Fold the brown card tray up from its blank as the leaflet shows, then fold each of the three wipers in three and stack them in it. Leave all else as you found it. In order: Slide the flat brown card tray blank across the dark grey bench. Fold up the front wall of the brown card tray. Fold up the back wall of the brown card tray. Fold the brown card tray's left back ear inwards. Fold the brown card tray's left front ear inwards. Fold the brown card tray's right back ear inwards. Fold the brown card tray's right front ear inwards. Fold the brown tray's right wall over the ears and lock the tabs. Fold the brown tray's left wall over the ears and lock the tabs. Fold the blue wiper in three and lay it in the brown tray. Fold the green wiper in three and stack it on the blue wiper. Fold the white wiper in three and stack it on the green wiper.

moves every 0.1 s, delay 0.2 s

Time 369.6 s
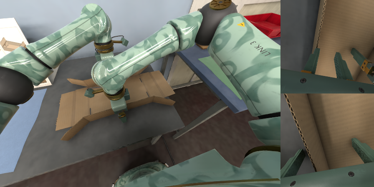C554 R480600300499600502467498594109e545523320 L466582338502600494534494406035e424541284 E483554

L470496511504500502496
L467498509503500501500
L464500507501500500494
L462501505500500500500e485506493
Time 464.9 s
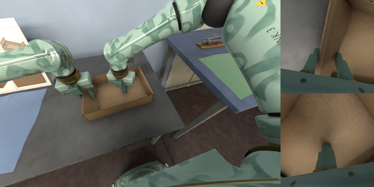C554 R482600324500600500598500478000e545511317 L442592310504600501594496533037e387533261 E483554

L499504500499500501500
L499506500499500502497
L499506500499500502496
L499506501499500502500
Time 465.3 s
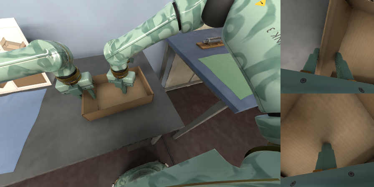C554 R482600324500600500598500478000e545511317 L442593310502600500594498533036e387533261 E483554

L499507501499500502500
L498507500499500502500
L498508500499500502500
L498508500499500502497
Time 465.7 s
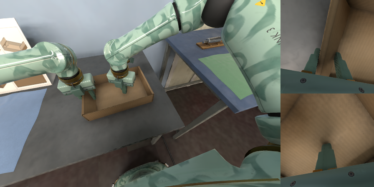C554 R482600324500600500598500478000e545511317 L441595310499600499594501533033e388533262 E483554

L498506500499500502500
L498505500499500502497
L498505500499500502500
L497505500499500502494
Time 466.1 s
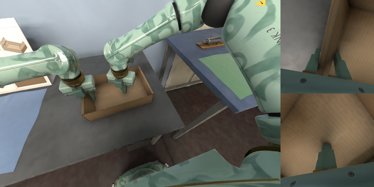C554 R482600324500600500598500478000e545511317 L441596310496600499594504533031e389533263 E483554

hold
L496506499499500502494
L494506499
L493505498
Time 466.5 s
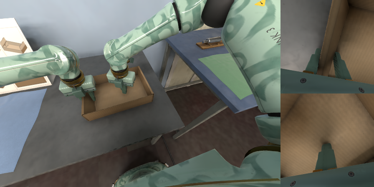C554 R482600324500600500598500478000e545512317 L440596310497600499594504533030e389533263 E483554

hold
L493505498498500503504
L492505498
hold
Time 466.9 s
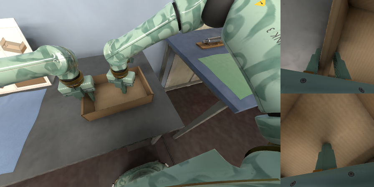C554 R482600324500600500598500478000e545512317 L440596309497600499594503534029e388533262 E483554

hold
hold
L494505499499501503504
hold
L494505499498500503500
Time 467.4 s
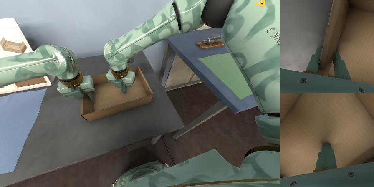C554 R481600324500600500598500478000e545512317 L440596309497600499594503533029e388534262 E483554

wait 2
L494503499
L495501499
L495500499
L495498499
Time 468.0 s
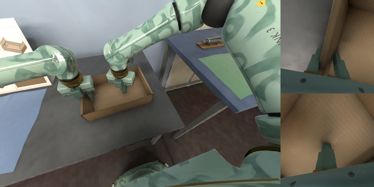C554 R482600324500600500598500478000e545511317 L440596309497600499594503533028e388533262 E483554

L495498499499501503504
L496497500
L496498500499500503504
L496498500
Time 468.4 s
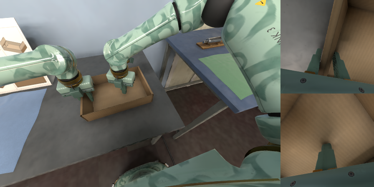C554 R482599324500600500598500478000e545511317 L439596309496600499594504533026e388533261 E483554

L495498499499500502504
hold
L496499500499500502504
R502509500
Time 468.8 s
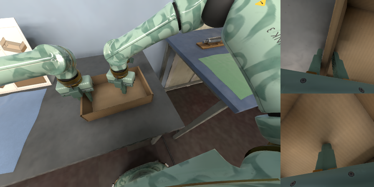C554 R482600324500600500598500478000e545511317 L439596309496600498594504533022e388533261 E483554

L497500500499500502504
hold
L497500500499501502504
hold
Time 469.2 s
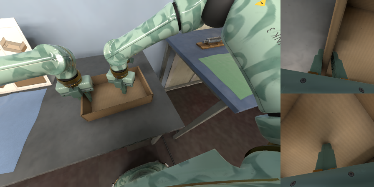C554 R482600324500600500598500478000e545511317 L439596309496600498594504534019e388533261 E483554

L497500500499500503504
hold
hold
L497499500499500503490
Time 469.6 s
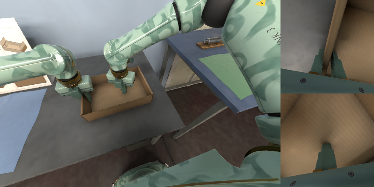C554 R482600324500600500598500478000e545511317 L439596309497600498594504533017e388533261 E483554

L497497500
L499497501499501502494
L500496501500501502495
L499497500499500502495
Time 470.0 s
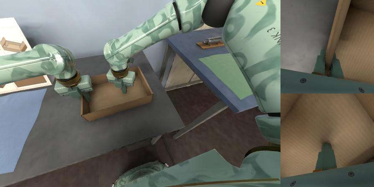C554 R482599324500600500598500478000e545511317 L438595308496600498594504533010e387532261 E483554

L499498500499500503495
L498499500
hold
L498499500
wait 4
